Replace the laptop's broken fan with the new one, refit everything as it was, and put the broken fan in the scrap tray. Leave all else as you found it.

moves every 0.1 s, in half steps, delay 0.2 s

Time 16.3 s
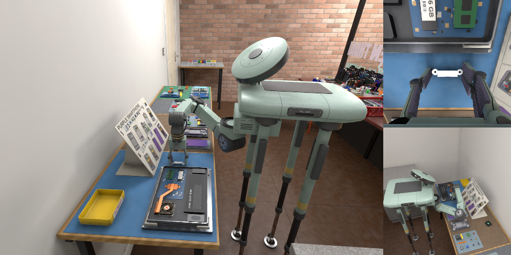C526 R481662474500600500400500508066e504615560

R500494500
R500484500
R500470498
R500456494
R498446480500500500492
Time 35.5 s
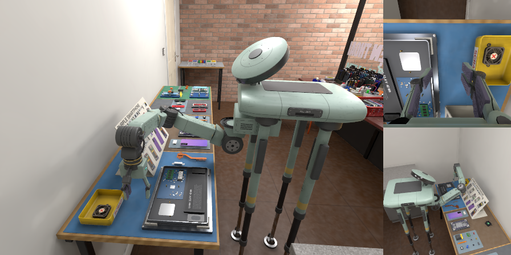C526 R450644398499600500400499508064e468602485

R582500572
R564500586
R550500596
R536500604
R524500608e526524602
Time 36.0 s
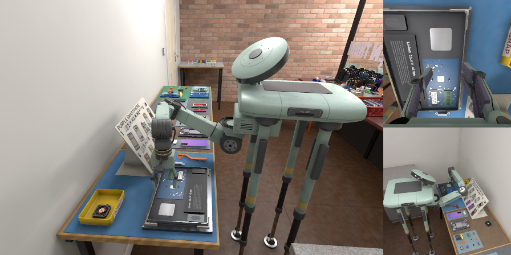C526 R473644414499600500400499508064e471599503

R516500608
R512500608
R510500610
R510500610e566520602
R510500612e584510602
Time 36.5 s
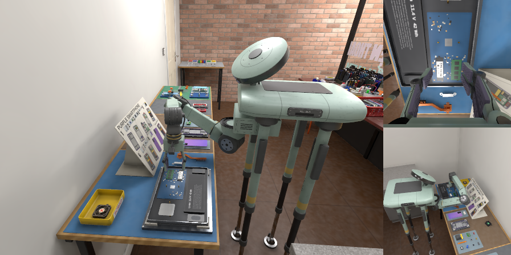C526 R480644442499600500400499508064e480604530

R510500614e600506600
R510500612500500498503e610506592
R510500610e620504582
R510500612e628502570
R510500612502500500500e640490556
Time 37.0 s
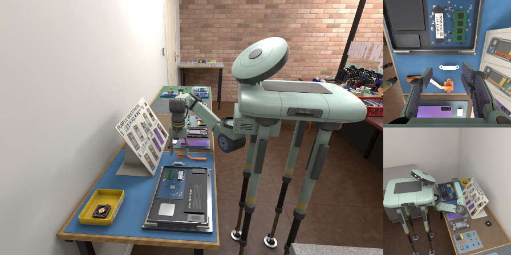C526 R483644472500600500400500508064e503608556

R510498610e638492542
R510498608e630496528
R508500608e622498518
R510500608e614500508
R508500610e608496498
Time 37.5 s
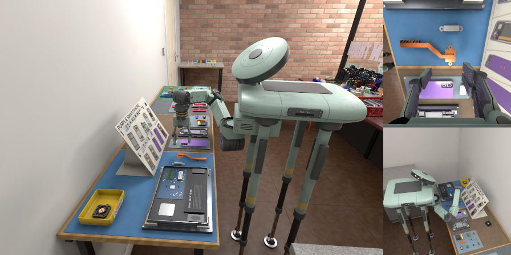C526 R486644501500600499400500508067e538608570

R506500610e596490490
R502500610e580490488
R498500610e554502492
R490500610e540490488
R484500606e522490492
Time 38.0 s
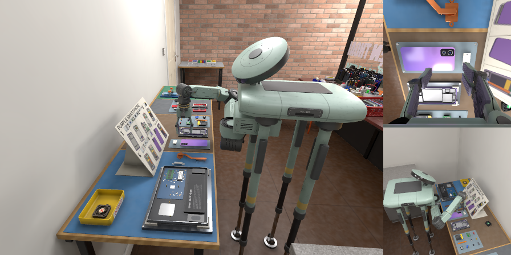C526 R488644530500600499400500508067e565607570

R478498608e502502500
R470500606e486512508
R464502604
R460500596
R458500588
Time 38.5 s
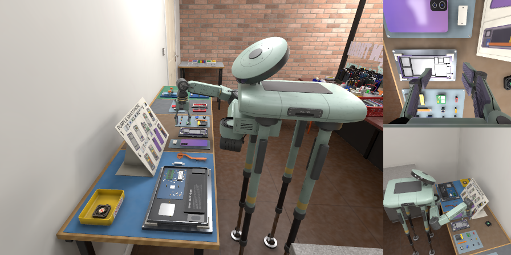C526 R484644559500600499400500508067e570608569

R462500570
R470500548
R478500528
R486500514
R492500508
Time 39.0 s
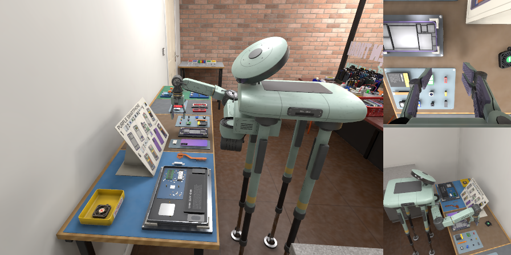C526 R475643580500600499400500508067e561610571

R494500504
hold
hold
hold
hold
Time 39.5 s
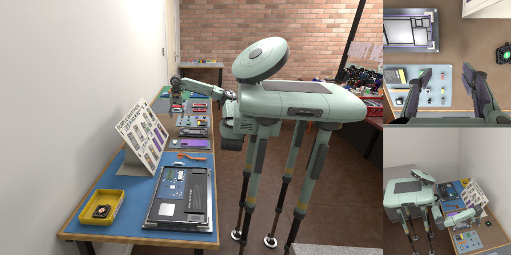C526 R473643583500600500400500508067e558610571

hold
R498502500500506500500
R494502500500514500500
R486502500500524500500
R478502498500536500500
R472502498500548500500
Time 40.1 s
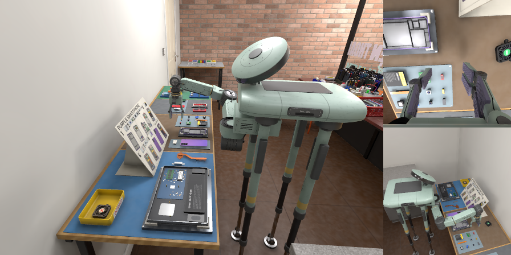C526 R472644583500600500401500515067e558609571

R468502498500554500500
R466504498500558500500
R464504498500560502500
R464502498500562502500
R466502498500560500500
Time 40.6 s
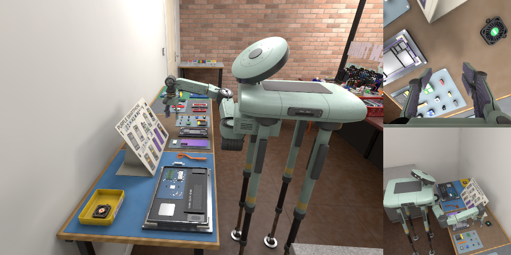C526 R464645582500600500418501558067e551606571

R466504498500560500500
R464504498502560500500
R466504498502560500500
R466504498500562500500
R466502498500560502500
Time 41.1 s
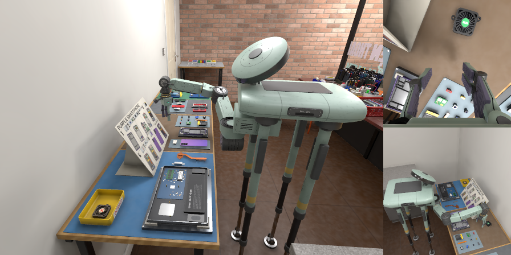C526 R455645582500600500462500592067e543603569

R466502498500558502500
R466504498500560500500
R466504498500560500500
R466504498502560500500
R466502498502560500500
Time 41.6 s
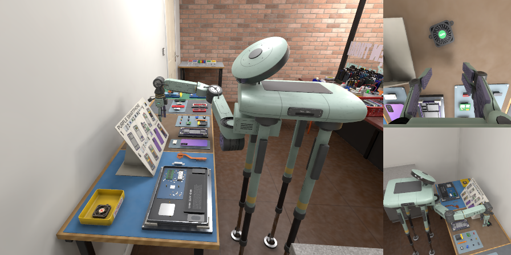C526 R445646581500600500517500598067e534601567

R464504496500560502500
R464504498500560502500e466512494
R466506498500560500500e464518496
R466508498500560500500
R466510498502558500500
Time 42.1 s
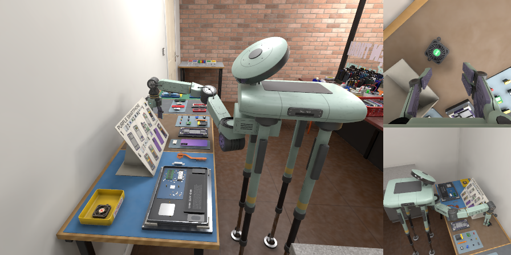C526 R436647581500600500567500574067e525600564

R468512498502556500500
R472514498500548500500
R478514498500538502500
R486514500500526502500
R490514500500516500500
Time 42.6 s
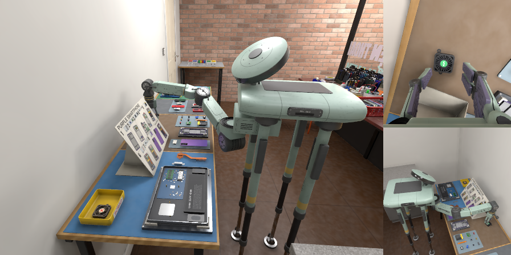C526 R428650580500600500594500534067e516602561

R494510500500508500500
R498508500
hold
hold
hold
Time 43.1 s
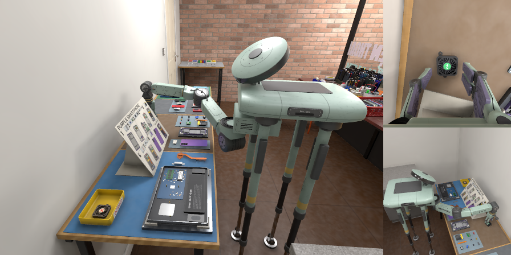C526 R426653580500600500597500523067e514604561

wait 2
R500506500
R498516500
R498528500
R498532500502500500500
R500528500
R500520498
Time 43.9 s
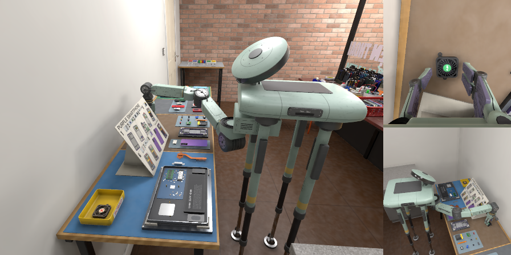C526 R426657580500600500597500523067e514605562

R500512500
R500508500
hold
hold
R500500500500500500478
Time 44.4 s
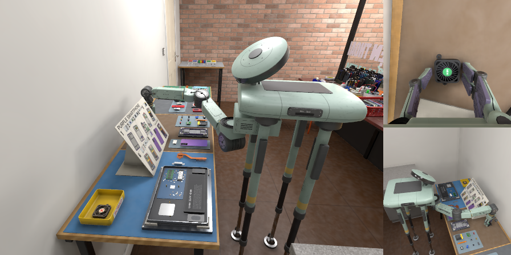C526 R426662580500600501597500523067e514607563

hold
hold
hold
hold
hold
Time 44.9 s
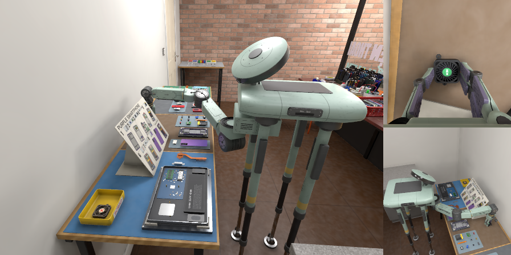C526 R426662580500600501597500523056e514607563

hold
hold
hold
hold
R500488500
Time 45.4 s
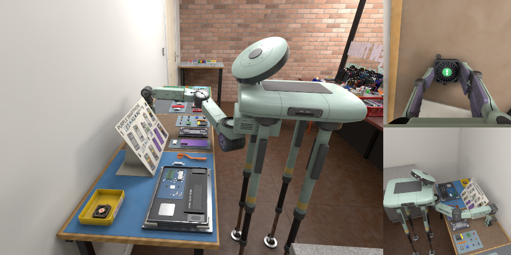C526 R426662580500600501597500523055e514607563

R502476500
R510456500500496500500
R524442500500492500500
R554438498500484500500
R580446498498474500500e578478520
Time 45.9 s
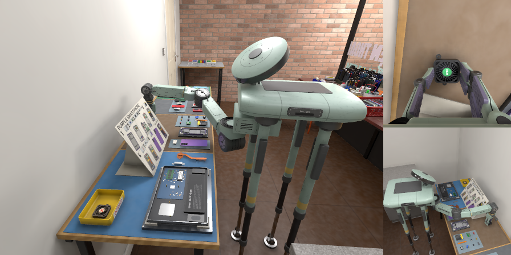C526 R427655580500600501597500525055e515605562

R600462496498468498500e596496528
R608476496498466498500e604502526
R610488496498464498500
R614492496498462498500e608510516
R612498488498460498500e606520512
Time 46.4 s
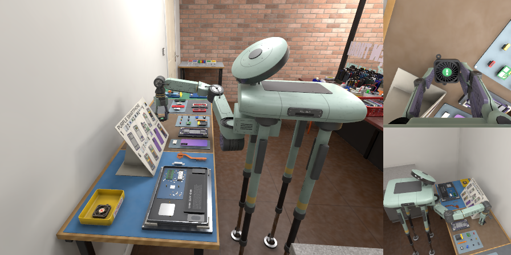C526 R450644579499600501587500549055e536600567

R612500478498458498500e606520504
R602500458498454498500e596518498
R588502438498450498500
R570502418500448498500
R550502404498450498500
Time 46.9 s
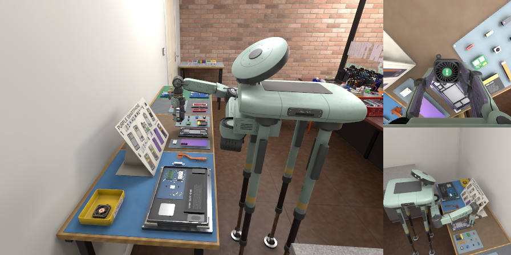C526 R479643572499600501562500578055e565603568

R530502392498452498500
R514500390498456498500
R500500386498458498500
R492502384498460498500
R490502386498462500500
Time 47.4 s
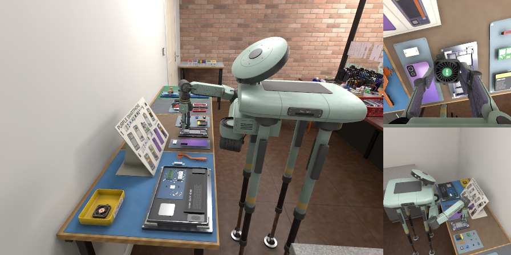C526 R488644545500600501524499597055e574605567

R490500386498464500500
R490500388496464500500e420496506
R488500386496464500500e408496504
R488500386498462500500
R488500384498462500500
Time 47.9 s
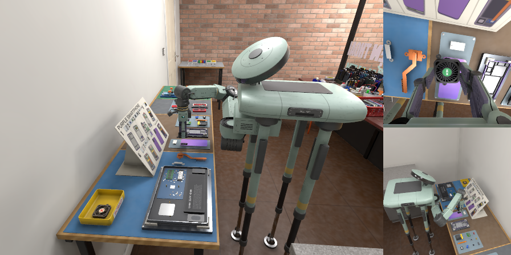C526 R486644516500600501490499599055e558602568

R490500386498464500500e388486480
R490500388498464500500e374500474
R490502388498462500500e374498462
R490500388498464500500e370504450
R490500388498464500500e372506438
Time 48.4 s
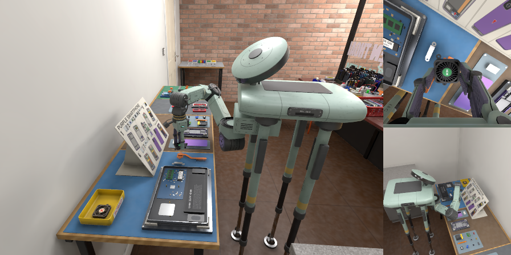C526 R483644486500600501457499590055e529598564

R488500388498464500500e370516426
R490500386498462500500e380512414
R490500388498464500500
R490500386498464500500e410502400
R490500390498464500500e412520396
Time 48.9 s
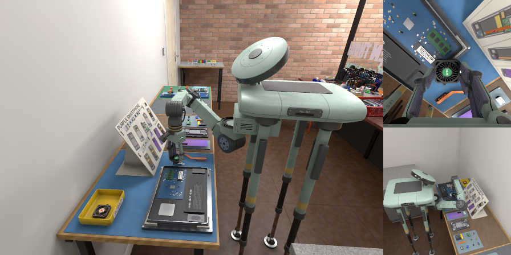C526 R480644456500600501429500570055e496599546

R488502388498464500500e426516392
R490502388498464502500e446502392
R490500390498464502500e458500392
R488502390498464502500
R488508390498464500500
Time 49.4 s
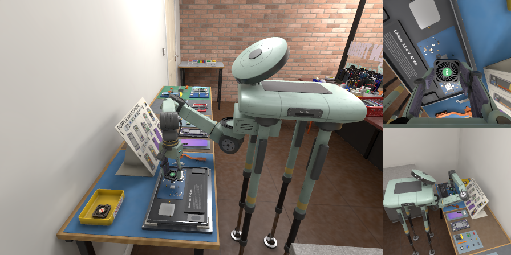C526 R477644426500600501410500543055e475600517

R490512392498464500500
R492516408498470502500
R492520426498476502500
R494522452498484502500
R494524478
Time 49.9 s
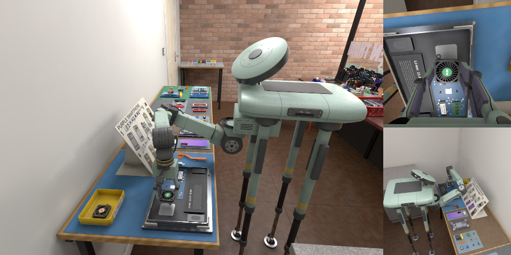C526 R475647399500600501401500514055e468602489

R496518494498498500500
R498510500
hold
R500500500
R500500500
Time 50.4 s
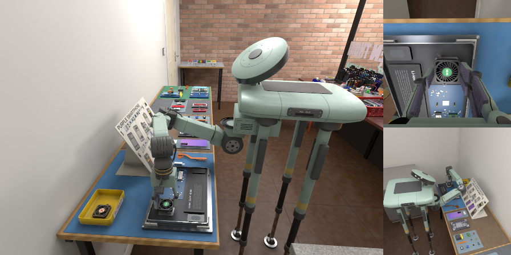C526 R474651394500600500400500508055e467605483

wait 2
R500504500
R502510502500498500500
R502514502
R500514500
R500514500
R500514500
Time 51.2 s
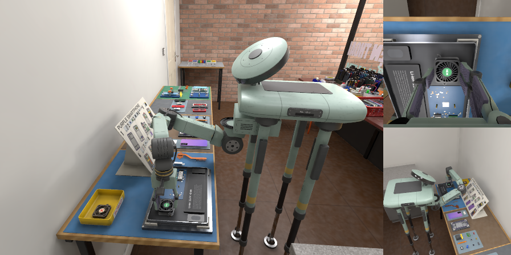C526 R474653395500600500400500508055e466605484

R500510500
R500506500
R500504500
hold
hold
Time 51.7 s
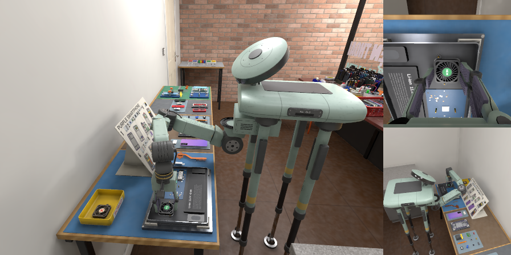C526 R474656394500600500400500508055e466607484

R500502500500500500511
hold
hold
hold
hold
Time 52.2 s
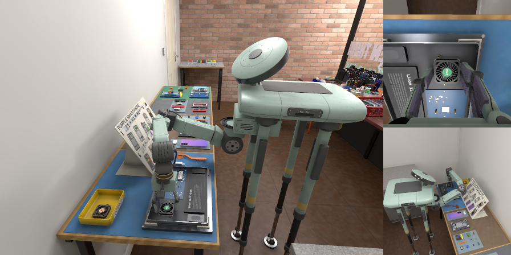C526 R474657395500600499400500508062e466607484

hold
R500494500
R500484500
R500470502
R500460506500498500500
R502456526500488500495
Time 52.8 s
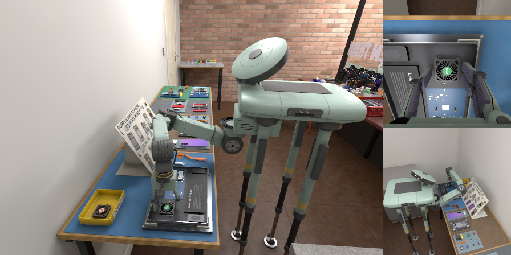C526 R474654395500600500400500508066e466606484

R504460554500474500500
R506466580500462500491
R508476598500456500500e500520586
R510486606502452498495
R508492612502448498500e516518602
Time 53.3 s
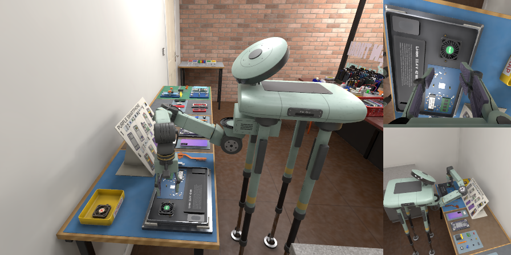C526 R475644408500600499401499487057e467603494

R508496612502448498493e530504610
R510498612502450498500e544494612
R510500614502448498493e554496614
R510500612500448498500e562504612
R510500610500450498493e570504604
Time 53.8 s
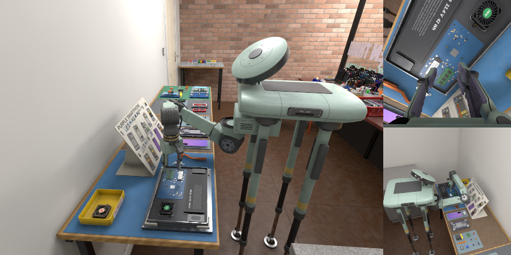C526 R478642437501600499418500443046e473607521

R508502612502448498500e586496602
R508504612502448498493e600492598
R510506610500450498500e608496590
R510512610500450498493e612502582
R510518608500450498500e616506572
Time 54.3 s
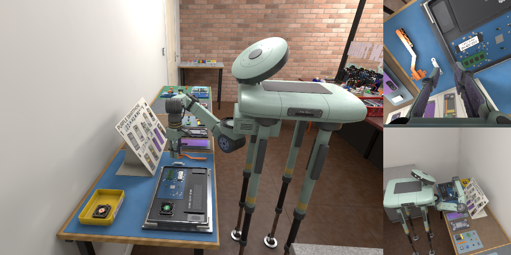C526 R480643467502600499453500412031e495607550

R508524592502456500496e606504554
R506532574502466500500e588504538
R502532550502476500500e552514524
R500526526500488498500e522520514
R500520510
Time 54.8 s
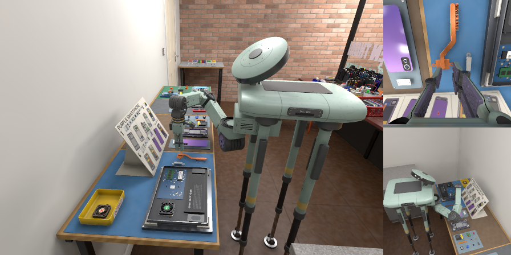C526 R483649491502600500489500401024e523609567

R502512502502498500500
R500506500
hold
hold
hold
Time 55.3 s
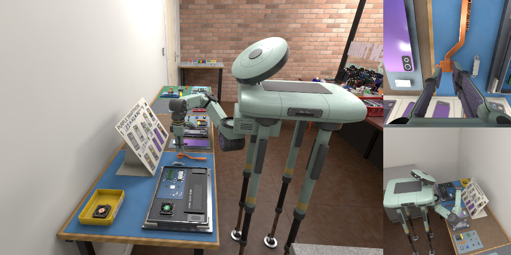C526 R483653493503600500493501400024e526612569

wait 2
R500506500
R502516500498502500500
R502526500
R502534500
R500528500
R500520500
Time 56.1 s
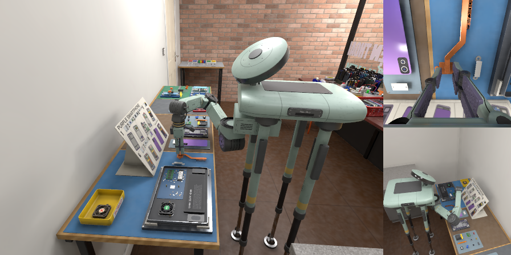C526 R483657493503600499492500400024e526614570

R500512500
R500508500
hold
hold
R500500500500500500482
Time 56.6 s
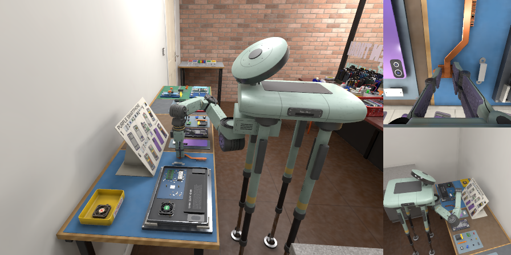C526 R483661493503600499492500400024e526617570

hold
hold
hold
hold
hold
hold
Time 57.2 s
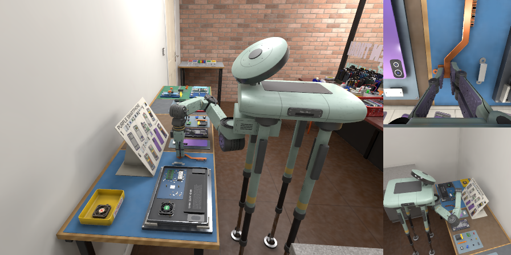C526 R483661493503600499492500400013e526617570

hold
hold
hold
R500490500
R500478498
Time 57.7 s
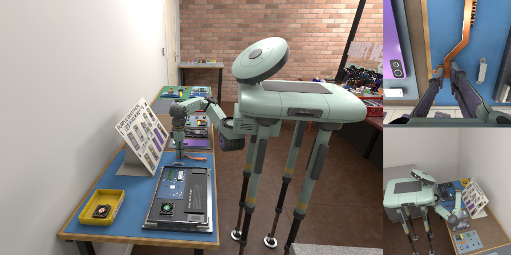C526 R483661493503600499492500400013e526617570

R500458490500506500500
R498442476500516500500
R496442450502532500500e476422466
R494450426502548500500e464408450
R494464412502556500500e438436446
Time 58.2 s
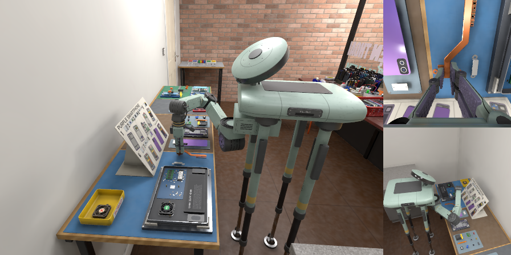C526 R483653491502600499487500401013e525611568

R492476406500560500500e412474444
R492488406498560502500e404496442
R492494404498562502500e404502434
R494498408500560502500e408506430
R494500406500562500500e410510422
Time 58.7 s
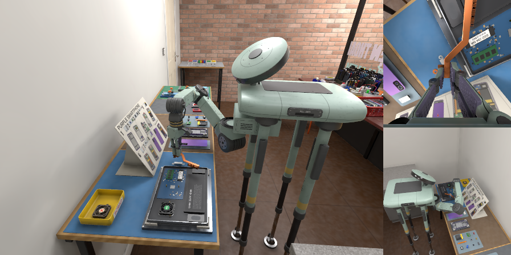C526 R481644468502600500440501420013e506597553

R492502406498562500500e420510418
R492502408498560502500e434506418
R494504410498560502500e436512414
R494508410500558502500e446506414
R494514422500550500500e462502428
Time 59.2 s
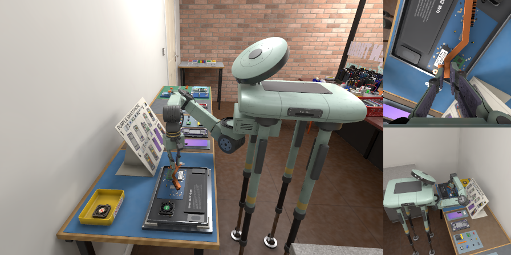C526 R479644443501600500407501464013e484598532

R494516436498542502500e468514440
R496518460498528502500e476520464
R498520478498516500500
R498514492
R500510498
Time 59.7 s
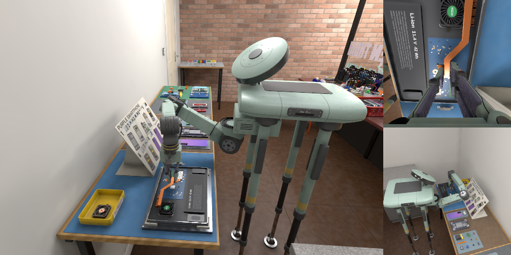C526 R477647424500600500400500505013e473601513

hold
hold
hold
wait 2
R498504502
R498510502500500502500
